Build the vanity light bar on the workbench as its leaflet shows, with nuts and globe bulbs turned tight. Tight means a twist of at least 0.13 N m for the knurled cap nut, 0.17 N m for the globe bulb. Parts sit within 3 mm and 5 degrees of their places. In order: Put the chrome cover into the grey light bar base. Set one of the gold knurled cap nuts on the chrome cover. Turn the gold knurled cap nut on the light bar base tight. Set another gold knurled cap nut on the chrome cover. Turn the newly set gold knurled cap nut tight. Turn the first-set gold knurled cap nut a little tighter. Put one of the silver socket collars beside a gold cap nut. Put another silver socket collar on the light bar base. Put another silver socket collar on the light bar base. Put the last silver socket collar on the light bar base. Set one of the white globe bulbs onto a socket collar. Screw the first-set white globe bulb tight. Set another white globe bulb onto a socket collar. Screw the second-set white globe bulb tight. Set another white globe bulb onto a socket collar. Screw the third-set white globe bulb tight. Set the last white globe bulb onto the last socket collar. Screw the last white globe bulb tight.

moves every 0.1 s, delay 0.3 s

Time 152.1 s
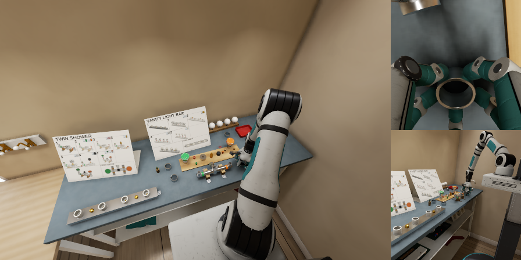C546 R582723385500600500578500562039t500473646i526491646m516522646r483522646l474491646e564571339

R475452491
R457466484
R445483480
R440495479
R439500479499501500500
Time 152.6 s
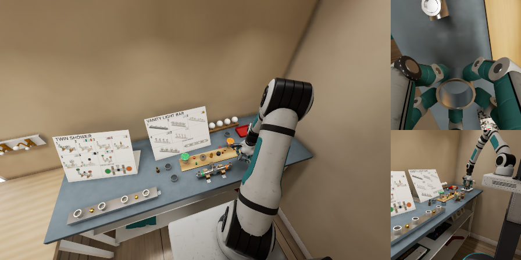C546 R577702383500600501578500562039t500473646i526492646m516522646r483522646l474492646e557556328

R440501478
R440501478500501501500
R439501478500502501500
R439500479
R439500479500501501500
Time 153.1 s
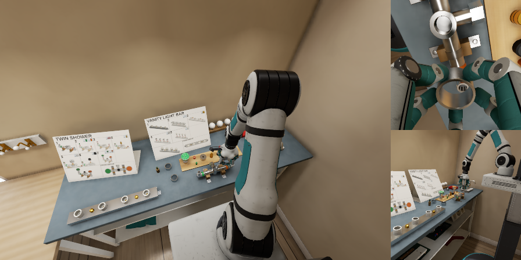C546 R545698372501600500579499562039t500473646i526492646m516522646r483522646l474492646e541547321

R440501479
R440501479500501502500
R439501478500502502500
R439500478500502501500
R440500478
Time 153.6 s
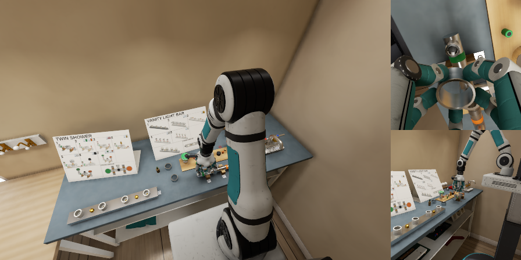C546 R512699361501600500580499560039t500473646i526492646m516522646r483522646l474492646e525545316

R440501479500501501500
R439501480
R439501479499501502500
R440500479499502502500
R440500479
